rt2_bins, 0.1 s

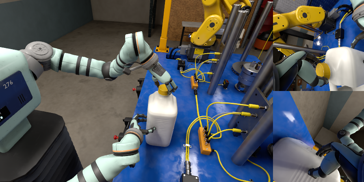R 552 141 1033, 67 66 -34, -71 71 -1, 46, tips 12 10 104, 18 65 105, 4 72 105. L 594 209 1170, 20 36 -91, -87 49 0, 39, tips 11 -11 105, 19 -62 105, 3 -63 105. Camera 581 -273 1521, -16 78 -61, 98 21 2

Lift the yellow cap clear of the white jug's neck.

0 128 128 128 128 128 128 155 130 128 129 128 128 128 128 128 128 128 128 128 128 127 164 176 128 128 128 128 128 128 128 128 128
